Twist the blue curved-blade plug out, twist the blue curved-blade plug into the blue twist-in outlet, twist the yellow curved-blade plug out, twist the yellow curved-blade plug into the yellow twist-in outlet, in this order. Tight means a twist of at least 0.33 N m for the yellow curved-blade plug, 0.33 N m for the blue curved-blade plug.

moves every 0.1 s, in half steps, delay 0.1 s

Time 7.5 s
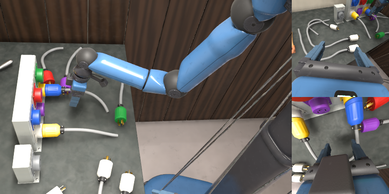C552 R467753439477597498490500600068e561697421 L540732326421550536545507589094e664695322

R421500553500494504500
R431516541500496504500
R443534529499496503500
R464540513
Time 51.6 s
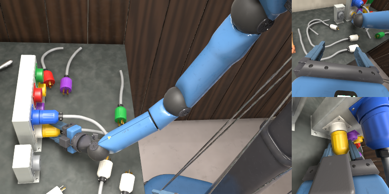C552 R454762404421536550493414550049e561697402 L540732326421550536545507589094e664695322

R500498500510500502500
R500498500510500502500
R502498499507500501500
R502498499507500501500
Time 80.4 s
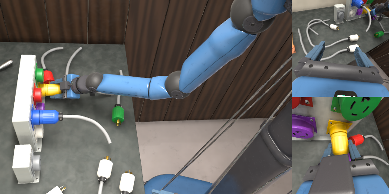C552 R446763451424561521487453587049e563698421 L540732326421550536545507589094e664695322

R502498499495500498500
R502498499493500499500
hold
R502498499495500498500
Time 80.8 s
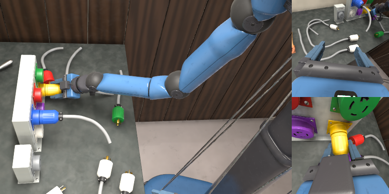C552 R446763451424562520487455588049e563698421 L540732326421550536545507589094e664695322

R502498499492500497500
hold
hold
R502498499495500498500
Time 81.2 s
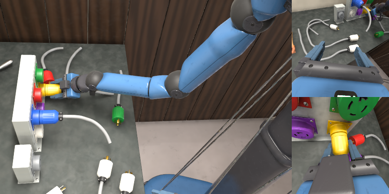C552 R446763451424562519487457589049e563698422 L540732326421550536545507589094e664695322

R502498499493500499500
hold
R502498499493500499500
hold
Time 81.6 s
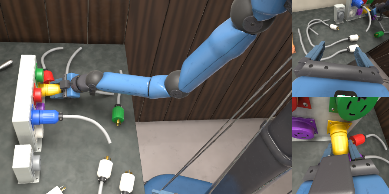C552 R446763451424563518487458590049e563698422 L540732326421550536545507589094e664695322

R502498499492500497500
R502498499492500497500
R502498499492500497500
R502498499492500497500
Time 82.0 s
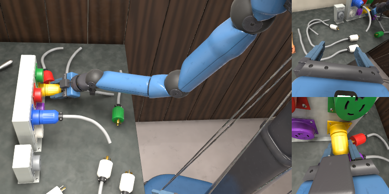C552 R446763451425564516487462591049e563698422 L540732326421550536545507589094e664695322

R502498499490500498500
R502498499490500498500
hold
hold
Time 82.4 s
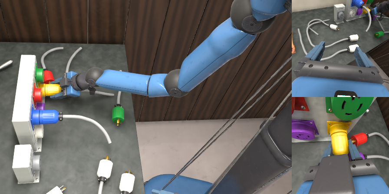C552 R446763450425565513486466593049e562698423 L540732326421550536545507589094e664695322

R502498499493500499500
R502498499488500499500
R502498499488500497500
R502498499488500497500
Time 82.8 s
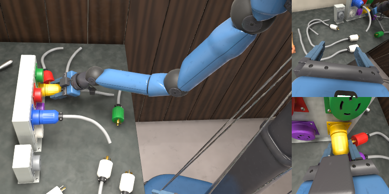C552 R446763450425566511486469594049e562698423 L540732326421550536545507589094e664695322

R507498501
R510498502
R507498501
R502498499499500498500
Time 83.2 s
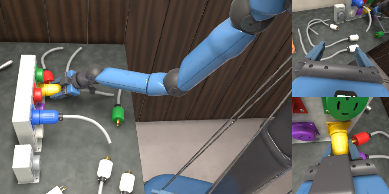C552 R446763450426566508486472595049e562698423 L539732326422550536545507589094e664695322

hold
hold
hold
hold
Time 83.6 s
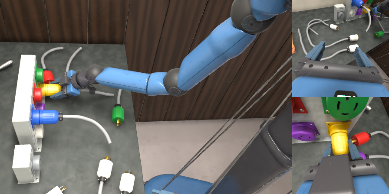C552 R446763450426566509486472595049e562698424 L540732326421550536545507589094e664695322

R503500501499500498513
hold
hold
hold
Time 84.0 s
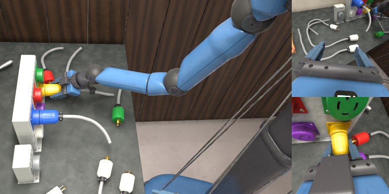C552 R446763450426566509486472595049e561698424 L540732326421550536545507589094e664695322

hold
hold
R504496498
R516484497
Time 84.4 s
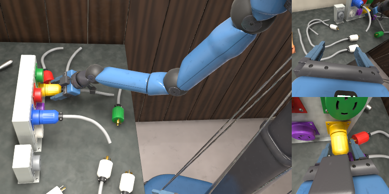C552 R446763450426567508486473595062e562698424 L540732326421550536545507589094e664695322

R533468495
R547450491496500497500
R553432486496500495500
R549422482496500491500
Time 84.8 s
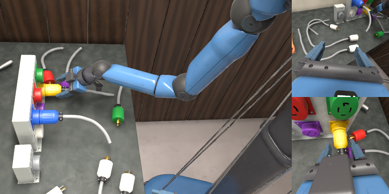C552 R454755449427568507486474596062e570700421 L540732326421550536545507589094e664695322

R541420479493502486500
R528432480493502486500
R521448484495502489500
R509472491
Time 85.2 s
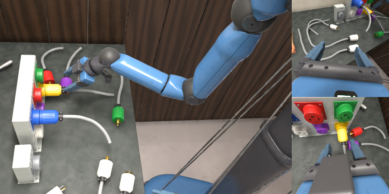C552 R462739445434575505485479597062e577702419 L540732326421550536545507589094e664695322

R503492496497500499500
R500498500
hold
hold
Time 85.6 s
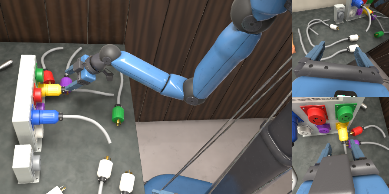C552 R463737444435576505485481597062e578702419 L540732326421550536545507589094e664695322

hold
R497500499
hold
hold
hold
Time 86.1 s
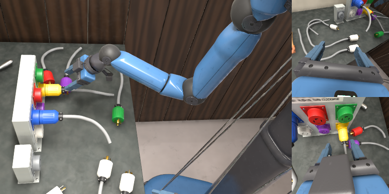C552 R463737444435576505485481597062e577702419 L540732326421550536545507589094e664695322

hold
hold
hold
hold
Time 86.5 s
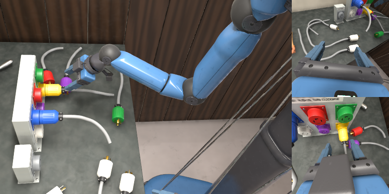C552 R463737444435576505485481597062e577702419 L540732326421550536545507589094e664695322

hold
hold
hold
hold
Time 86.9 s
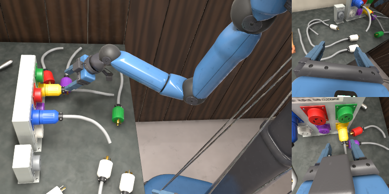C552 R463737444435576505485481597062e577702419 L540732326421550536545507589094e664695322

done
